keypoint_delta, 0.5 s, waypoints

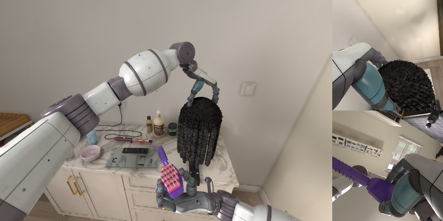R 17 406 289, -43 -90 7, -87 39 -31, 53, tips 20 19 153, 29 92 155, 5 93 155. L 179 288 620, 1 100 1, -95 1 -32, 119, tips 21 13 150, 30 -127 154, 6 -130 154. Base. Head 6 29. Camera 750, 0 48 88, 100 0 0

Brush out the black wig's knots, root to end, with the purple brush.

R500500501488505496513494505t505553483i500465489m501478493 L467428462514501525486495515t500490503i500504501m500509500 B500500500
